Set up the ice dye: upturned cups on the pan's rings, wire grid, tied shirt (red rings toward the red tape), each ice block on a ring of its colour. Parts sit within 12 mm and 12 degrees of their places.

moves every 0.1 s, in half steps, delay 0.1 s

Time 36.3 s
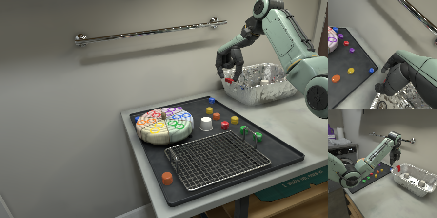C524 R556561454500600501439499579026t519525648i520587650m508552589r487548579e591551361

R441516416
R441518416
R442518418
R442520418
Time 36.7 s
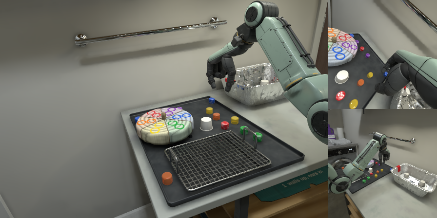C524 R544564435500600501439499579026t519525648i520587650m508552589r487548579e586559348

R448522424
R456524434
R467526450
R477524468
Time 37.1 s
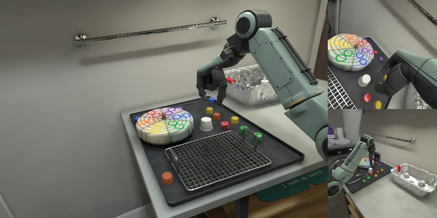C524 R532569418500600500439500579026t519525648i520587650m508552589r487548579e584564336

R489514485
hold
R500500500
hold
